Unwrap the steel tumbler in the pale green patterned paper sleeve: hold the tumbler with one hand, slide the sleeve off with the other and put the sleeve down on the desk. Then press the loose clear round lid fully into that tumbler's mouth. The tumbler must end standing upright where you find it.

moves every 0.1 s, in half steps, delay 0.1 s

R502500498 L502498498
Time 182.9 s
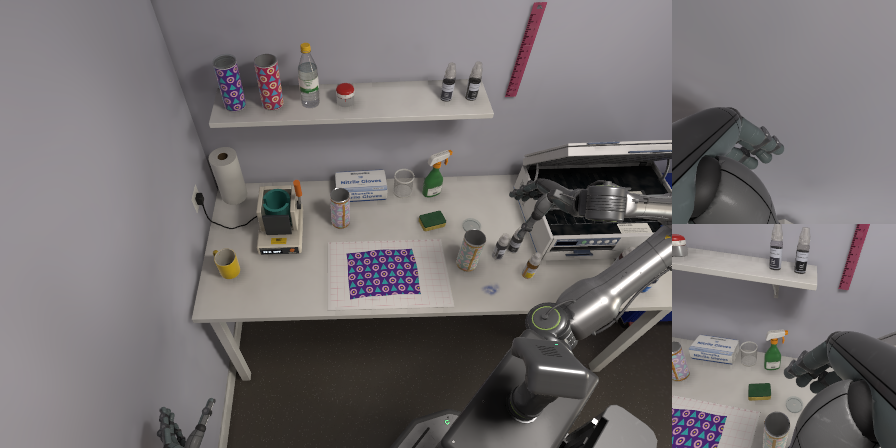C553 R621740431455589507514499599114t518487647i525624648m505625649r485625645l467623622e720728408 L398807331493502600596472507114t518513647i525376648m505376649r485375645l467377622e465812205

hold
Li501500500r500512501l500503501
Li502500500m501500500r500549492l502526508
Li503500500m502500500r502570465l507563495
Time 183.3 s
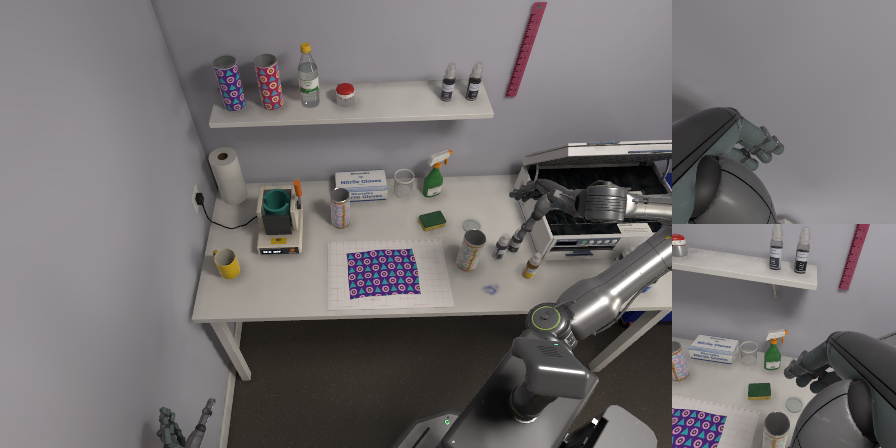C553 R621740431455589507514500599114t518487647i525624648m505625649r485625645l467623622e720728407 L398807331493502600596472507114t518513647i526376648m505376649r485382645l467380624e465812205

R504498501 Lm503500500r503561437l509572462
Lm502500500r503529444l505546445
Ll502514455
Ll500500480
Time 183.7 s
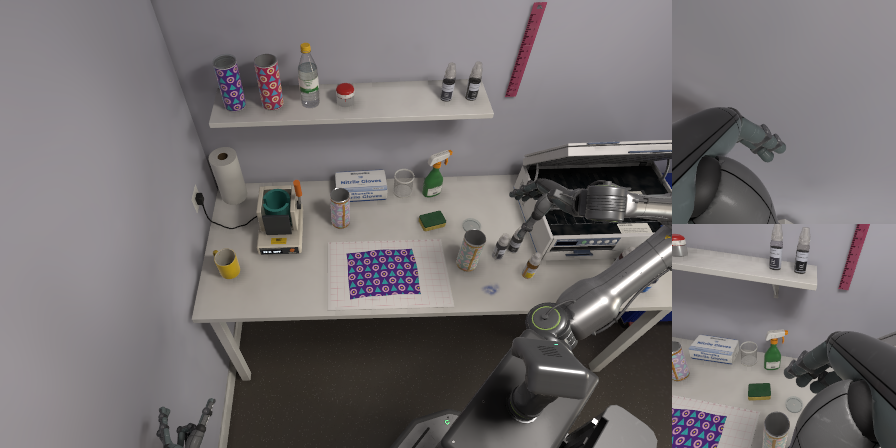C553 R621740431455589507514500599114t518487647i525624648m505625649r485625645l467623622e720728408 L398807330493502600596472507114t518513647i528376648m508376649r488453583l474455583e465812205

Lr500500498l501500494
R502500498 Lr500500499
Ri501500500r500488501l500497501 Ll501499499
Ri502500500m502500500r500451492l502474508
Ri503500500r502430465l507437495 Ll500500499
